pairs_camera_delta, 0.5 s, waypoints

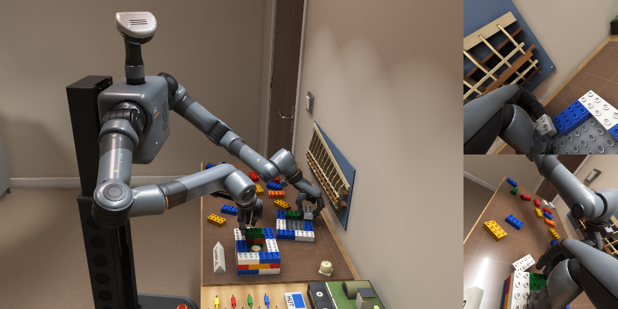R 49 232 1278, -2 92 40, 41 -35 84, 42, tips 17 18 124, 26 76 125, 6 77 125, -13 40 67. L 281 212 1433, -1 92 39, -99 -5 9, 28, tips 16 -24 123, 26 -69 124, 6 -69 124, -13 -41 58. Base. Camera 825, 2 -92 -40

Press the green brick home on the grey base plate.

R: position x=+0 y=+0 z=+0 thumb thumb_x=+0 thumb_y=+0 thumb_z=+0 index index_x=+0 index_y=+0 index_z=+0 ring ring_x=+0 ring_y=+0 ring_z=+0 | L: position x=-2 y=+20 z=+7 rotation rx=+0.4 ry=+0.2 rz=-0.3 grip=-14 thumb thumb_x=+1 thumb_y=-7 thumb_z=-1 index index_x=+0 index_y=+3 index_z=-1 middle middle_x=+0 middle_y=+3 middle_z=-1 ring ring_x=+0 ring_y=+0 ring_z=+0 | base forward=+0 left=+0 turn_left=+0.0
